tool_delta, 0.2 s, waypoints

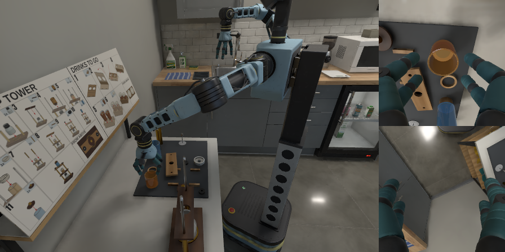R 208 241 1276, 0 100 0, -55 0 -84, 112, tips 19 -66 131, 19 66 131, -19 66 131, -19 -66 131. L -197 601 660, 1 100 0, -100 1 2, 59, tips 18 38 131, 19 -38 131, -19 -38 131, -19 38 131. Base. Camera 719, -2 50 86, 100 3 0

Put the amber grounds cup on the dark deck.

R501500500500500500500 L494501502500500500501t500500500i500500500m500500500r500500501 B500500500
